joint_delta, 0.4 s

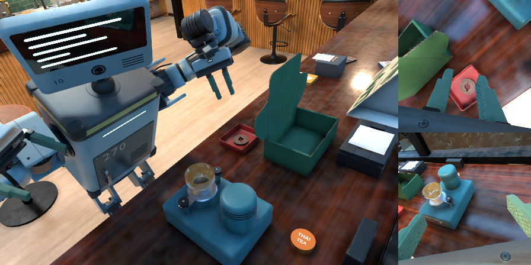R joints 74 81 15 138 -74 77 34, 344 -283 322, 77 49 -42, 51 -86 -7, 110. L joints 146 53 -74 122 -74 104 14, 401 225 261, 42 -3 -91, -77 -54 -34, 32. Torso joints 428. Base. Camera 846 -325 650, -58 55 -60, 74 66 -12

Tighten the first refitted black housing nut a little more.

R500500500500500501500500 L489527500528489492505500 B500500500
